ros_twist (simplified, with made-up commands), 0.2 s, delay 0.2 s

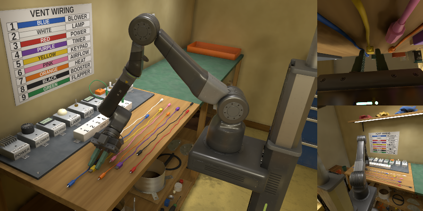R 480 312 20, 2 82 -58, -100 2 0, 23. Base. Camera -54 988 695, 35 -83 -43, -90 -42 7

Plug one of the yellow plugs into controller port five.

twist: {linear: {x: -0.002, y: -0.003, z: -0.005}, angular: {x: -0.01, y: 0.01, z: -0.05}}
gripper: {position: 0.000}
cmd_vel: {linear: {x: 0.000, y: 0.000}, angular: {z: 0.00}}
